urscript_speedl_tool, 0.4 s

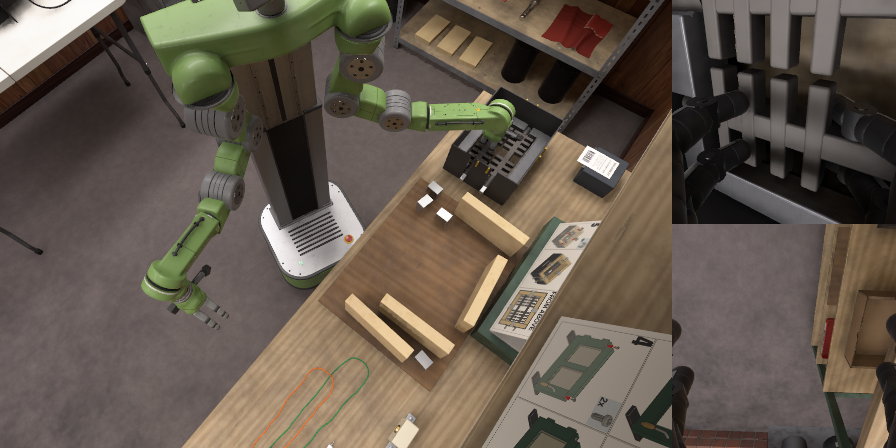R -409 1149 256, 0 100 0, 82 0 -57, 126, tips 18 -74 147, 18 74 147, -18 74 147, -18 -74 147. L 532 1254 882, 31 88 35, -55 47 -69, 47, tips 18 32 146, 18 -30 146, -18 -30 146, -18 29 146. Base. Camera 1305, -3 92 40, 100 3 0

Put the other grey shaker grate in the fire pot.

speedl(in_tool([-0.001, -0.001, 0.000, 0.00, 0.00, 0.00]), a=5) # right
rq_move(0) # right
set_thumb([0.000, 0.000, 0.000]) # right
set_index([0.000, 0.000, 0.000]) # right
set_middle([0.000, 0.000, 0.000]) # right
set_ring([0.000, 0.000, 0.000]) # right
speedl(in_tool([-0.001, 0.001, -0.001, 0.00, 0.00, 0.00]), a=5) # left
rq_move(120) # left
set_thumb([0.000, 0.037, 0.009]) # left
set_index([0.000, -0.081, 0.015]) # left
set_middle([0.000, -0.083, 0.014]) # left
set_ring([0.000, 0.073, 0.015]) # left
set_base([0.000, 0.000, 0.000])
